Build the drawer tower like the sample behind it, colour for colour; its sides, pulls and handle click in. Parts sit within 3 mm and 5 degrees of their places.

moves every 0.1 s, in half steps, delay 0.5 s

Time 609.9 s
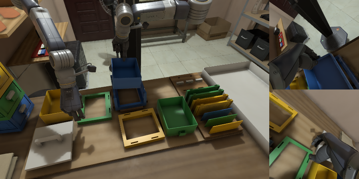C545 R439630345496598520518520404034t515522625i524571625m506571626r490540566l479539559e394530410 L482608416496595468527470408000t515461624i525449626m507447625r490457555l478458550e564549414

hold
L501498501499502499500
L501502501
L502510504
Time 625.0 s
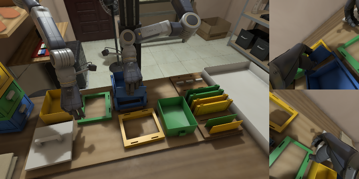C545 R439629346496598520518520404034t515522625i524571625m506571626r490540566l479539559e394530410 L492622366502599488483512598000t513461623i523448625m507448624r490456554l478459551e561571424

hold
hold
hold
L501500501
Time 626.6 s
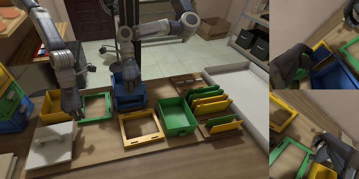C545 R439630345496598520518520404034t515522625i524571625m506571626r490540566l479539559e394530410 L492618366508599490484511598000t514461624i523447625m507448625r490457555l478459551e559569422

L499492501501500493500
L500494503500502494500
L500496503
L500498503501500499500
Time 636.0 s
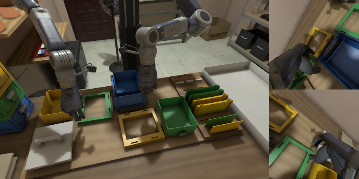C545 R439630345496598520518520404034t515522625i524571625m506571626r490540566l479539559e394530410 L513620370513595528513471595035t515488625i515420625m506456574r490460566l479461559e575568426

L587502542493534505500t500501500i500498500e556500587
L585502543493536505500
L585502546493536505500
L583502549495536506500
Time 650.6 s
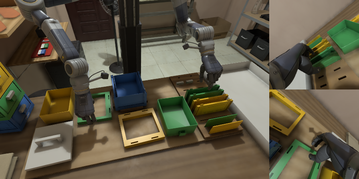C545 R449640347496598520518520404034t515522625i524571625m506571626r490540566l479539559e398540407 L584624381503599483480517596035t515488625i515418625m507457574r490460566l479461560e579599491

Lt500520498i506481498m500451543
Lt501514498i506488498m500443527
Lm502463507
Lt500503499m501481500
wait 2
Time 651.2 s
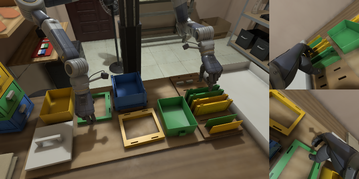C545 R449640347496598520518520404034t515522625i524571625m506571626r490540566l479539559e398540407 L584624381503599483480517597053t515498626i518406627m505453599r490460566l479461560e579599491

hold
hold
hold
hold
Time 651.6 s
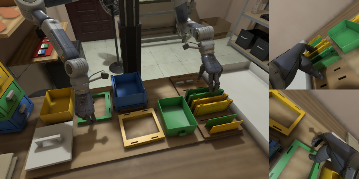C545 R449640347496598520518520404034t515522625i524571625m506571626r490540566l479539559e398540407 L584624381503599483480517597096t515511623i524395624m506397625r490460566l479461560e579599491

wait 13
R500508503
R500518503
R500528503
R500532503
R500530503
R500522503500500500500
R499510501
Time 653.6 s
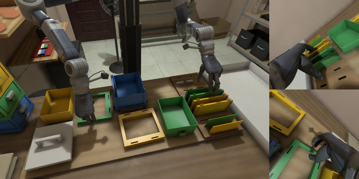C545 R449641347496598520518520404034t515522625i524571625m506571626r490540566l479539559e398541407 L584624381503599483480517597096t515512623i524395624m506394625r490460566l479461560e579599491

R500502503
hold
hold
Ri500500501m501500500
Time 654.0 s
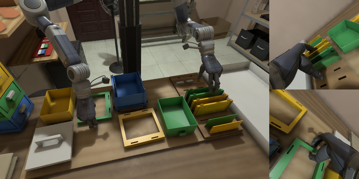C545 R449647347496598520518520404034t515522625i524571625m506571626r490540566l479539559e400546407 L584624381503599483480517597096t515512623i524395624m506394625r490460566l479461560e579599491

hold
hold
Ri501501500
hold
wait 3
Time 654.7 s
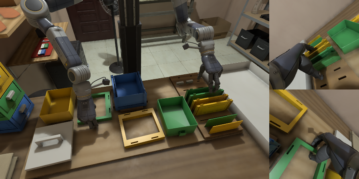C545 R449649347496598520518520404034t515522625i524571625m507571626r490540566l479539559e400547407 L584624381503599483480517597096t515512623i524395624m506394625r490460566l479461560e579599491

hold
Ri500502501
Ri500502501
Ri500502500
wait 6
Rt500506500i500498501m499495500
Rt500507500i500496501
Rt500507500i500495500m500494500
Rt500506500i500493500m500494500
Rt500505500i500492500m500494500
Rt500506500i500493500m500494500
Rt500501499i500492499m500494499
Ri500492499m500494499
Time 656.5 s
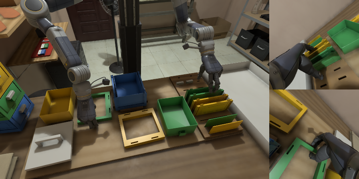C545 R449648347496598520518520404028t515526625i524570626m506567626r490540566l479539559e400547407 L584624381503599483480517597096t515512623i524395624m506394625r490460566l479461560e579599491

Rt500504499i500498499m500498499
Rt501513497i499497499m500498499r500501499
Rt502522494i499495498m500495498r500500497l500501498
Rt503524492i498491497m499491496l501500497
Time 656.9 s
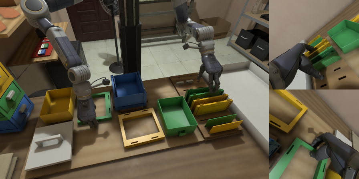C545 R449649347496598520518520404014t515532625i524562626m506560626r490540566l479539559e400547407 L584624381503599483480517597096t515512623i524395624m506394625r490460566l479461560e579599491

R500496500t502522492i498490496m499490495r500500497l501501497
R501488501i498489496m499489495r500500497l501501498
R500474503r500500497l500500498e498478496
R500452503r500500497l500500498
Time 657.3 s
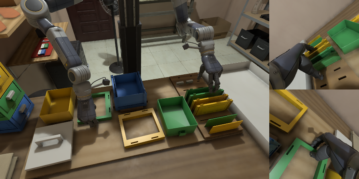C545 R449649347496598520518521404011t515532625i524558626m506558625r490540566l479539559e400547407 L584624381503599483480517597096t515512623i524395624m506394625r490460566l479461560e579599491

R499430501
R500408503r500501497l500501498e485444505
R502394504e485430508 Le504500498
R503392503e485432510
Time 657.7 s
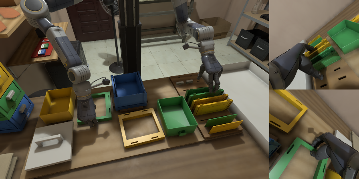C545 R449648347496598520518520404009t515534625i524559626m506559625r490540562l479540556e400546407 L584624381503599483480517597096t515512623i524395624m506394625r490460566l479461560e579599491

R510400507503500500500r499501498l500501498e492440509 Le506504497
R532416516e506448500
R559442527506498500500e519466488
R582466535507498501500r500502499e537478472
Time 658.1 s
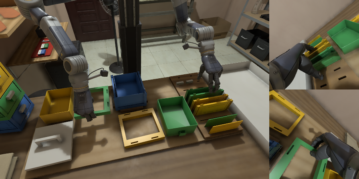C545 R449634347496598520518520404009t515534625i524559626m506559625r491540559l479540553e397536408 L584624381503599483480517597096t515512623i524395624m506394625r490460566l479461560e579598491

R595486542507498501500e548492463
R601494544e561496458
R601496544506500500500e566502458
R596498543507500501500e566506461
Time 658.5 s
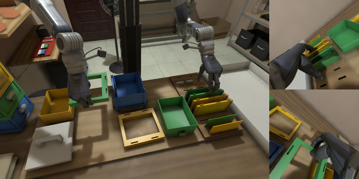C545 R452613348496598520518521404009t515534625i524558626m506559625r490541556l478541551e395522410 L584624381503599483480517597096t515512623i524395624m506394625r490460566l479461560e579599491

R588506540507498501500e565512465
R565526530e556520472
R540544518503500500500
R519542509
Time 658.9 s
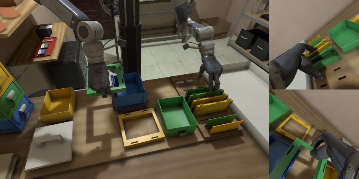C545 R471609357495597524519525405009t515534625i524558626m506559625r490543556l478541551e404519403 L584624381503599483480517597096t515512623i524395624m506394625r490460566l479461560e579599491

R504530504
R497518503
R497510503
R499506501
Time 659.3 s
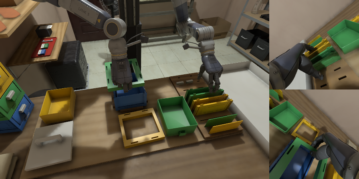C545 R490611365494596528519529406009t515534625i524558626m506559625r490543556l478541551e418521396 L584624381503599483480517597096t515512623i524395624m506394625r490460566l479461560e579599491

hold
hold
hold
hold
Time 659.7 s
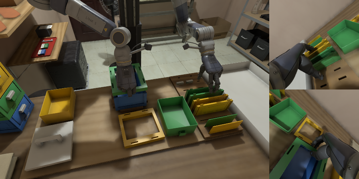C545 R492618366494596529519529406009t515534625i524558626m506559625r490543556l478541551e421526394 L584624381503599483480517597096t515512623i524395624m506394625r490460566l479461560e579599491

hold
R497498503
hold
hold
hold
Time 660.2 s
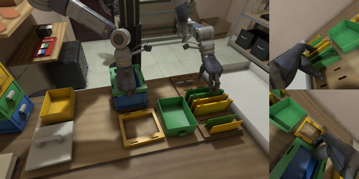C545 R492619366494596529519529406009t515534625i524558626m506559625r490543556l478541551e421527394 L584624381503599483480517597096t515512623i524395624m506394625r490460566l479461560e579599491

hold
hold
hold
Rt503522492
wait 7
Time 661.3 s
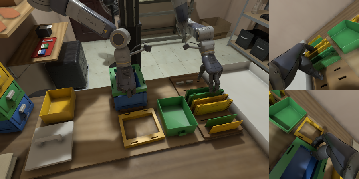C545 R492619366494596529519529406009t515534625i524558626m506559625r490543556l478541551e421527394 L584624381503599483480517597096t515512623i524395624m506394625r490460566l479461560e579599491

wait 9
R500498503
R500498506499500501500
R500500506
R500504503
R500508503
R500508503
R499508501
R499510501
R499512501
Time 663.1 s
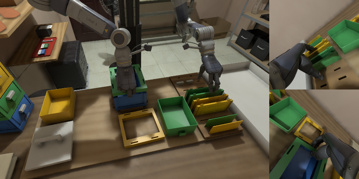C545 R492619366494596528519529406009t515534625i524558626m506559625r490543556l478541551e421527394 L584624381503599483480517597096t515512623i524395624m506394625r490460566l479461560e579599491

R500510503e504504498
R499504504497502500500e504498498
R499500504493502499500e500498500
R499500504491500498500
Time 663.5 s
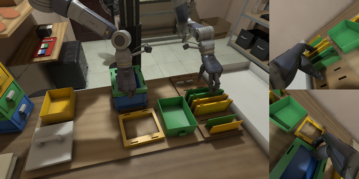C545 R492621366494596528519529406009t515534625i524558626m506559625r490543556l478541551e421528394 L584624381503599483480517597096t515512623i524395624m506394625r490460566l479461560e579599491

R499498504491500498500
R499498504491500498500
R499498504493500499500
R499498504494500500500
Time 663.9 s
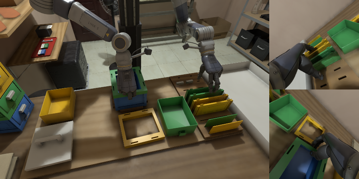C545 R492623366494596527519528406009t515534625i524558626m506558625r490543556l478541551e422529393 L584624381503599483480517596096t515512623i524395624m506394625r490460566l479461560e579599491

hold
hold
hold
hold
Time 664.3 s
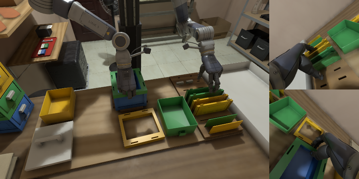C545 R492623367496598521519521404009t515534625i524558626m506558625r490543556l478541551e421529394 L584624381503599483480517597096t515512623i524395624m506394625r490460566l479461560e579599491

hold
hold
hold
hold
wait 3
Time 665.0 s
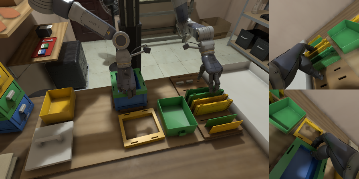C545 R492623367496598518519519404009t515534625i524558626m506558625r490543556l478541551e421529394 L584624381503599483480517597096t515512623i524395624m506394625r490460566l479461560e579599491

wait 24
Rt503518494i498491497m500492496 Lt500492501i500506501m500504500
Rt501507498i499497499m500497499 Lt500484501i500514501m500513500
Rt500499500i500501500m500501500 Lt500485501i500514500m500513500
Rt500498500i500502500m499502500 Lt500487500i500511500m500513500
Rt500497500i500503500m500503500 Lt500487500i500511500m500512500
Rt500496500i500504500m500504500 Lt500486500i500513500m500512500
Rt500490500i500510500m500510500r500499502l501498502 Lt500486500i500511500m500512500
Ri500509500m500509500r500498506l500498505 Lt500490500i500512500m500512500
Rr500498504l500499504 Lt500491500i500512500m500512500
